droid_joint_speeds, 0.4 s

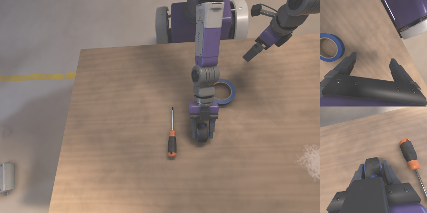R joints -20 106 -49 41 17 -3 24, 736 -46 494, 77 -1 -63, -1 -100 0, 52. L joints -9 54 -19 105 4 29 38, 426 161 569, -12 -12 -99, -71 71 0, 94. Torso joints 12. Camera 824 -125 1122, -30 -12 -95, -2 99 -12

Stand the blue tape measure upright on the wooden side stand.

[0.01, 0.04, -0.03, -0.05, 0.02, 0.01, 0.01, 0.87, 0.00, 0.00, 0.00, 0.00, 0.00, 0.00, 0.00, 0.00, 0.000]
